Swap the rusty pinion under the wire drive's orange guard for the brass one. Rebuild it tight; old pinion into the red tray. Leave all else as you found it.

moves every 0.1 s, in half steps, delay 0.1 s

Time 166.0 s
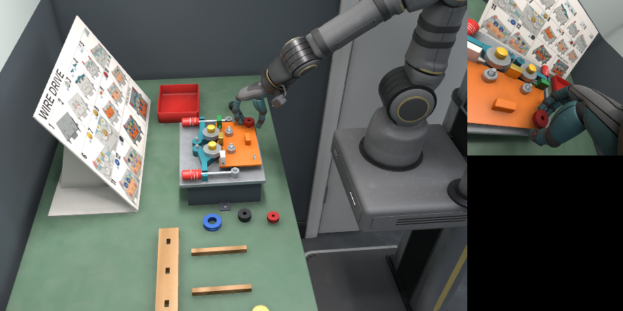C542 R513669468502600499422502563030t513518604i520560605m505561605e600582462

R496496499503664503500
R499498498504666501500
R501498498502666499500
R502500499502668499500
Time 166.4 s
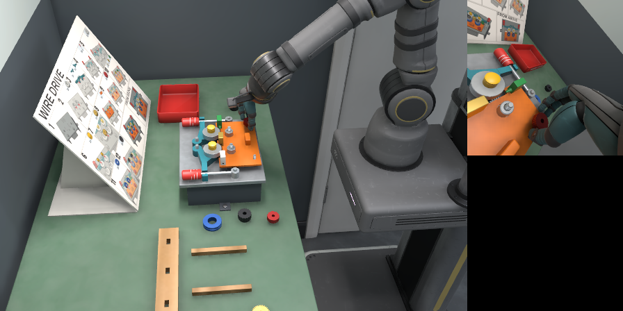C542 R513668468499600499498501600030t513518604i520560605m505561605e580585462

R502500499501668498500
R501500498501662498500
R501500498501622496500
hold
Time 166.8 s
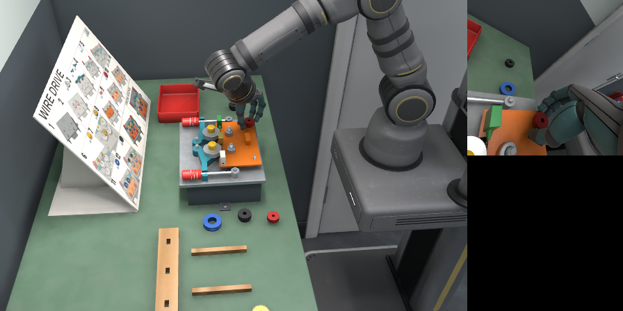C542 R513668468499600500576501566030t513518604i520560605m505561605e565592464

hold
hold
hold
hold
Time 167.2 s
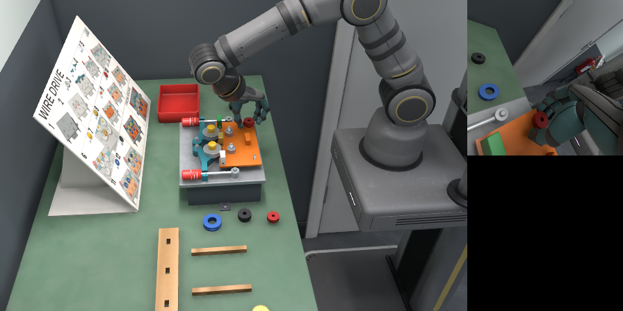C542 R513668468501600500588499548030t513518604i520560605m505561605e563593464

Rt500502500i500499500m500498500
Rt500505500i500496500m500495500
Rt500505500
Rt500505500i500496500m501495500
Rt500504500i500496500m501495500
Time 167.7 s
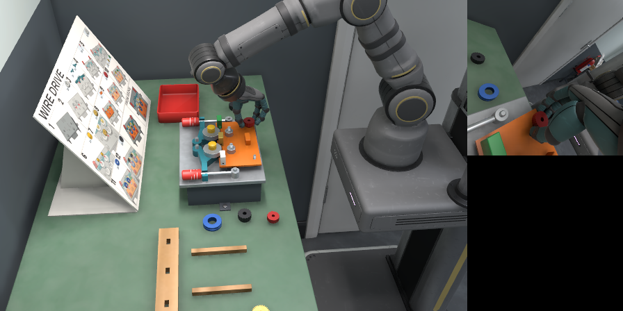C542 R513669468501600500588499548022t513522605i520557605m505556605e563593464

R499498502499492502500t500499500i500496500m500499500
R499498502499452502500t500501499i499500500m500499499
R498498501499404502500t501509498i499498499m499496498
R498498499500366500500t501518495i499495498m500492497
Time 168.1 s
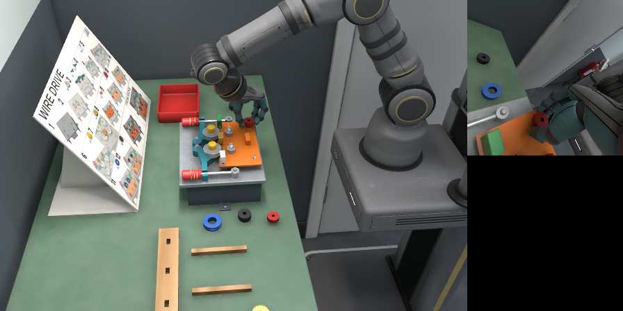C542 R513668468500600500577500564021t513522604i520555605m505556605e565591463

R498498499500346500500t501522493i499491497m500489496
R500498500501338498500
R500498500502336499500m499488496
R502498501502336501500
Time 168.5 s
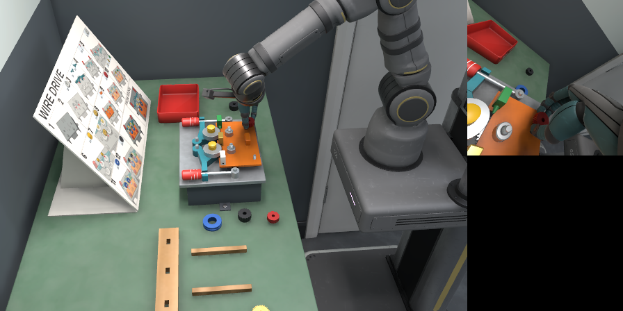C542 R513669468500600499505501600018t514524604i520554604m505555605e581585462

R502498501502336501500
R502498501502338501500
R502498501502340501500
R501498502502356501500
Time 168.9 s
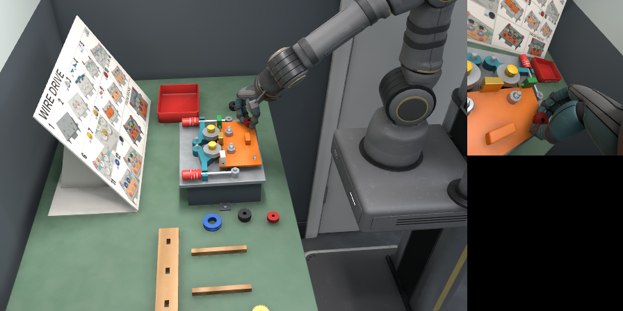C542 R513669467501600500427501568017t515524604i520554604m504554605e601582462

R499496502499372502500t498519493
R499496504499386504500
R499496504499394504500
R496496505499398504500e500516610
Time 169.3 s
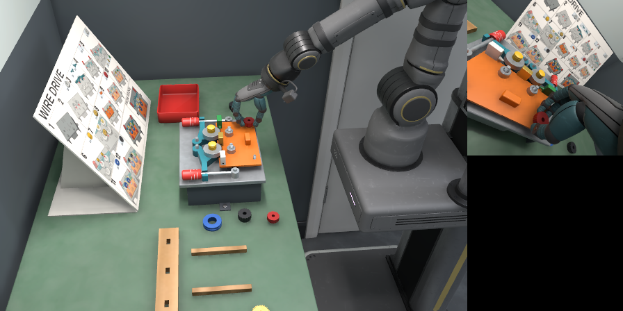C542 R513668467501600501400501508017t515525604i520554604m504555606e608583469

R496496505499398502500
R495496505498388501500t497518494m501488495
R495496503498370499500e454562664
R495498503496352499500
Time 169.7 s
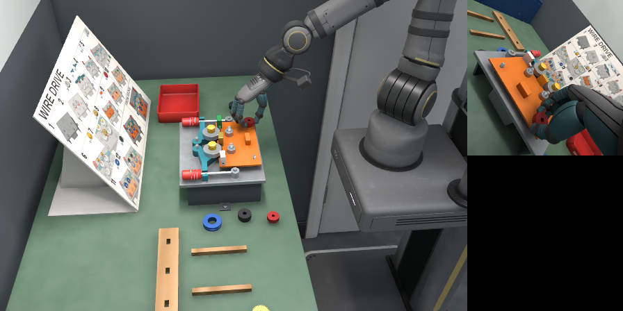C542 R513668468499600502412500452018t515524604i520554604m505555606e606588489

R497502503499342498500
R497504503499338498500t497520493
R497504503499336498500
R495502503499334496500
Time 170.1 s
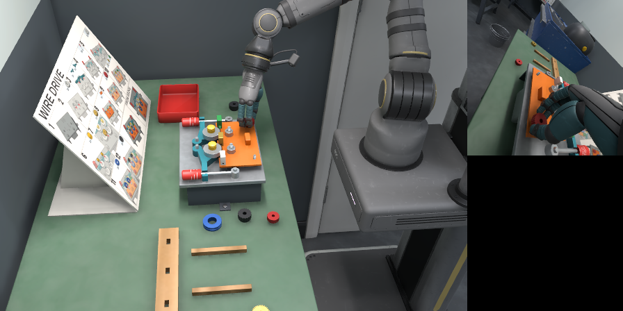C542 R513667468498600500478500402018t514523605i520553604m506554606e591603511

R495502503501334496500
R496502501501334496500
R496502501501336498500
R496500501501362496500t496520493i499494499m499489495
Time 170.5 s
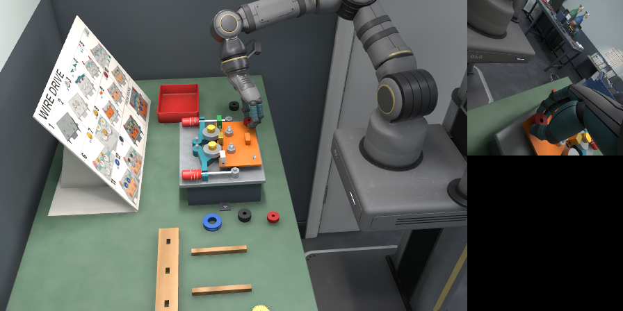C542 R513668468499600500562501421017t514523604i520553604m506554606e569615512

R496500499501408496500
R496500499
hold
hold
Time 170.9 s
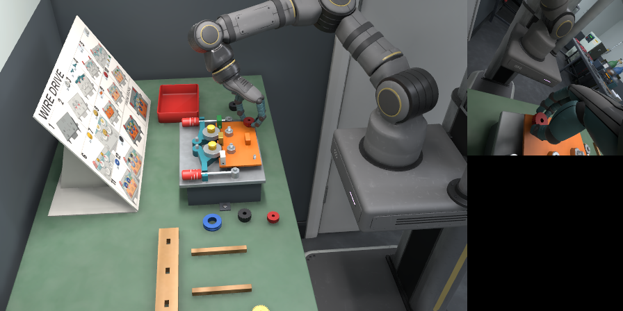C542 R513668468500600499587500451017t513524604i521553605m505555606e560618508

hold
hold
R498500499500500500500
hold
hold
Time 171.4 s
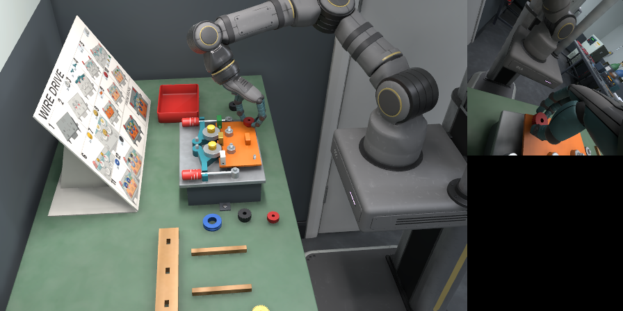C542 R513668468500600499588500452017t513524604i521553605m505555606e560618508

hold
Rt498512496i499497499m500493497
R497500497502510501500t500502500i500499500m500499500
R497502497502550501500t500499500i500501500m500501500
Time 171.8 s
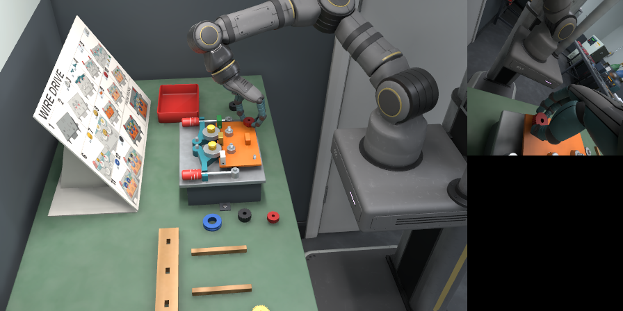C542 R513668468500600499588500452018t513524604i521553605m505555605e560618508

R497502497502598501500t500498500i500501500m500501500
R498502499501636498500t500498500i500502500m500502500
R499498502499656498500t500498500i500502500m500503500
R499496502498664499500t500496500i499504500m500505500
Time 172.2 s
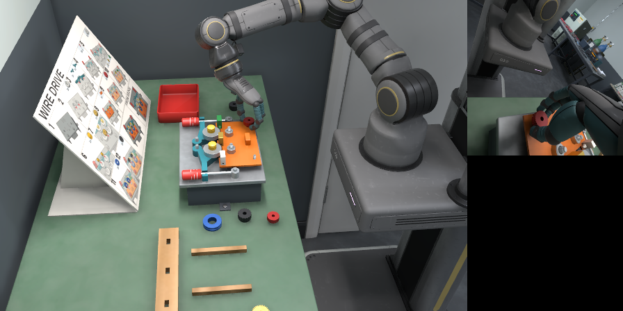C542 R513669468499600501556501417023t513521605i521556605m505557606e572614513

R499496502498668499500i499504500m500503500e646418489
R500498500496668499500t500498500
R499498502496668499500
R499498502496668501500
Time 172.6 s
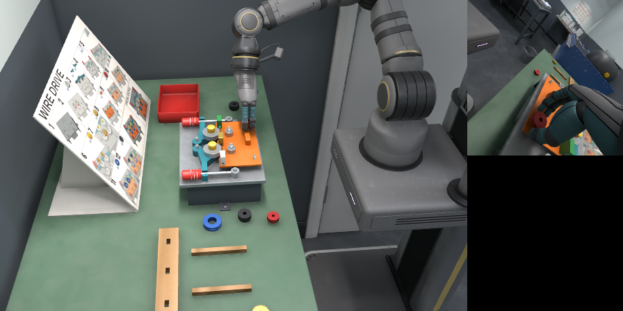C542 R513668467499600501472501404030t513518605i520560605m505561606e594601509

R499500504498664499500
R501506502498650499500e566418338
R501512502498632499500e539442351
R501512502498616499500e521464371
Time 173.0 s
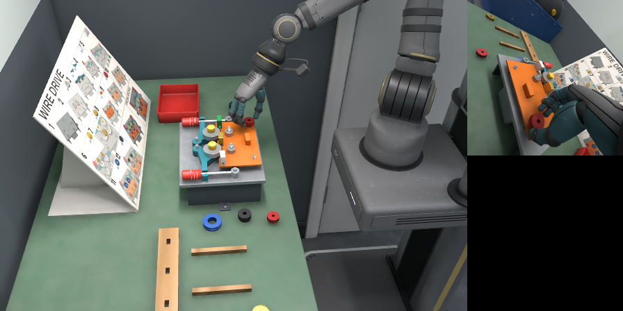C542 R513667468500600501409500457030t513518605i520561605m505561606e607587486

R500510500498608501500e508474384
R499506498498606501500e497482398
R499504498498606501500
R498504499500618500500
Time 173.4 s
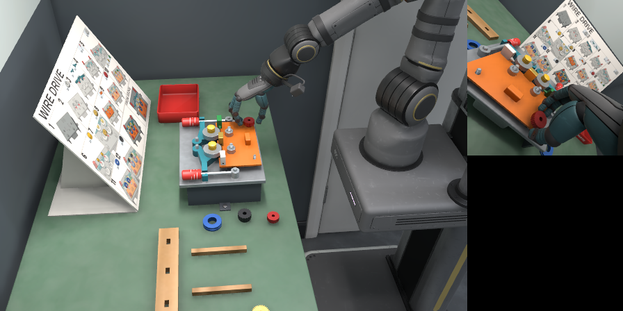C542 R513668468501600500401501515030t513518605i520561605m505561606e607583470

R496502501499634502500
R494498500501650502500
R494496500503660505500
R496496499503664503500
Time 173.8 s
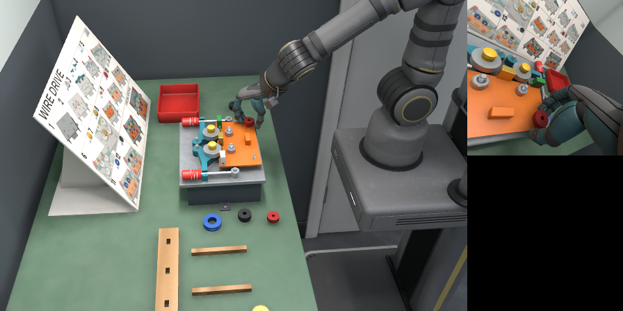C542 R513669468502600499434502575030t513518605i520561605m505561606e596582463

R499498498504666501500
R501500498502666501500
R501500496502666499500
R501500498501666498500
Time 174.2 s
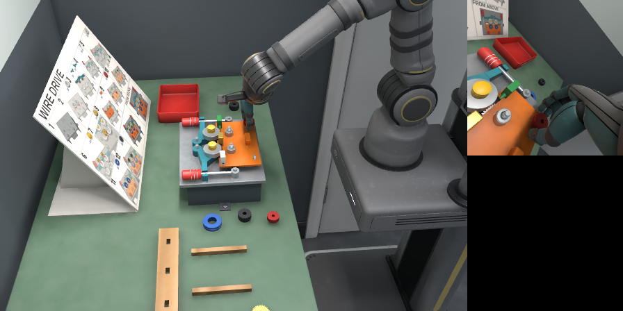C542 R513668468499600499516501599030t513518605i520561605m505561606e576586460

R501500498501664498500
R501500498501630498500
R501498498501582498500
hold
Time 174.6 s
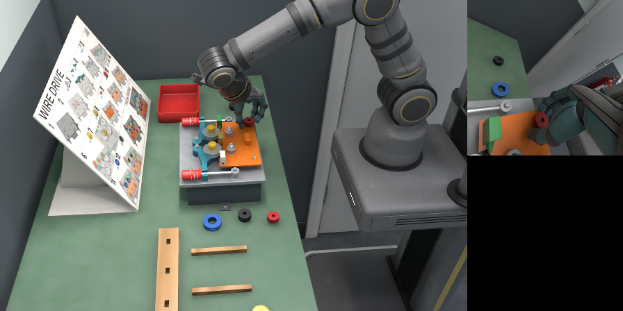C542 R513668468500600500582500557030t513518605i520561605m505561606e564592460

hold
hold
R498500501
hold
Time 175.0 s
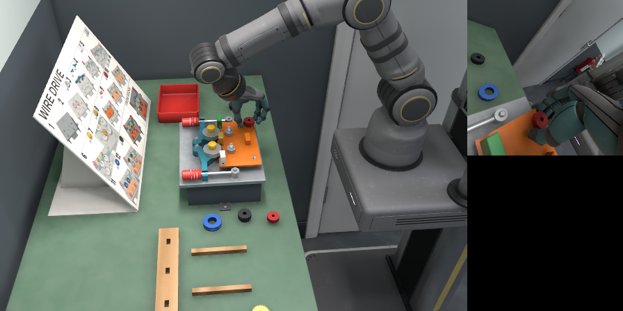C542 R513668468500600500588500548030t513518605i520561605m505561606e563593460

Rt500502500i500499500m500498500
Rt500506500i500495500m500494500
hold
Rt500505500i500495500m500494499
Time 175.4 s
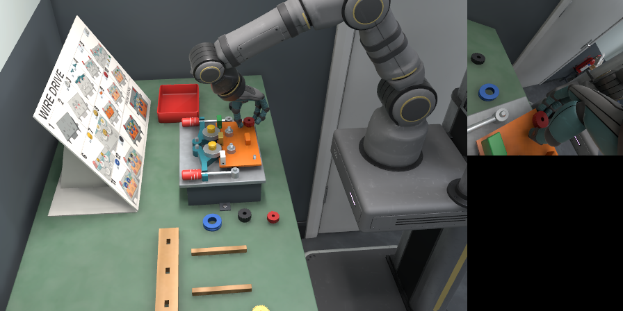C542 R513668468500600500588500548024t513521605i520558605m505558606e563593460

Rt500502500i500495500m500499499
Rt500502499i500499500m500497499
Rt501511497i499496499m500494498
R500500500500466500500t501518494i498492497m500490496
R500498500500418500500t501515496i499493498m500491497
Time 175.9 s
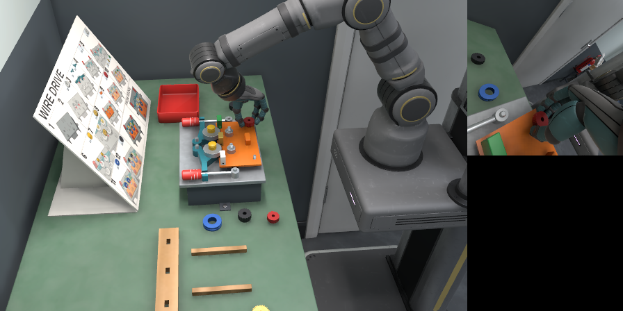C542 R513668468500600500588500548020t513523604i520556606m506556606e563592460

R500498500500374500500i499493498
R500498500500350500500t501516495i499492498m499491497
R500498500500340500500t501518494i499491497m499490496
R500496500500336500500t501520493m499489496
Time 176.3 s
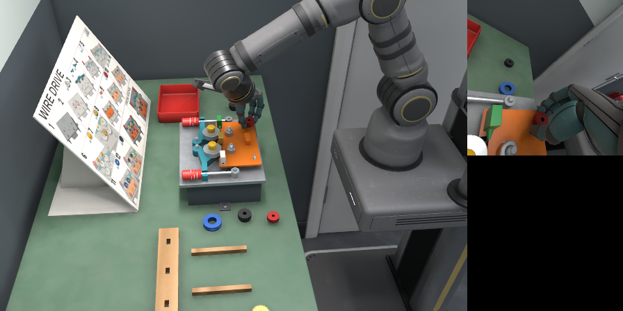C542 R513668468500600500543501590019t514523604i520555605m505555605e575587459

R500496500502334499500t501521493
R500496500502334499500
R501498502502334501500i498492498
R501498502500336500500
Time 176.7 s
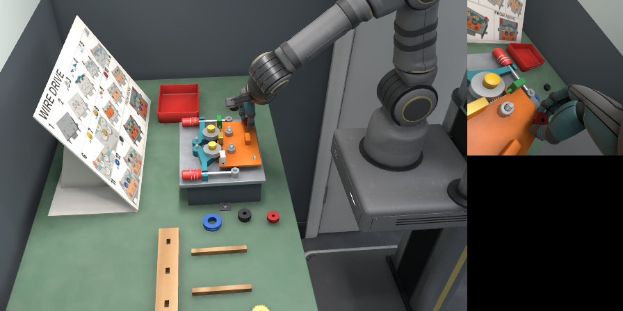C542 R513668468501600500458501591018t514524604i521553605m505555605e595582462

R501496502499348502500
R499496502499364502500
R499496502501378504500t498520493
R497494503501386504500
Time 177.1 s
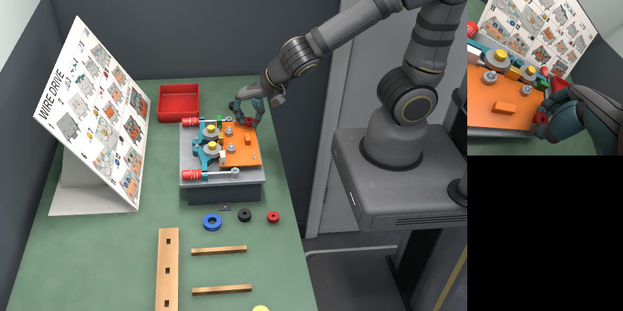C542 R513668467502600500405502532017t515525604i520554605m505555606e607583468

R496494505499390504500e504524626
R496494505499390502500
R495494505498380499500
R495498503498362499500e449594689
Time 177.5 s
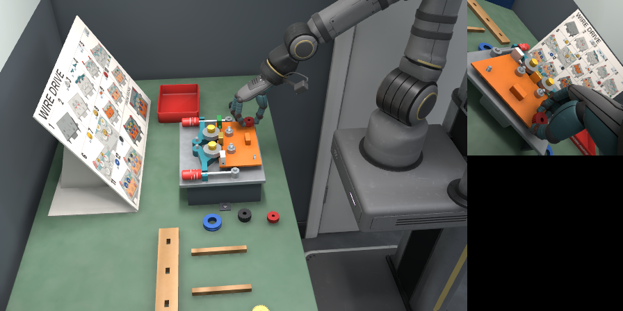C542 R513667468499600502404500473018t514524604i520554605m505555606e607588488

R495500503497348497500
R495504503497340497500
R495504503499336498500
R495504503499334498500t497520493
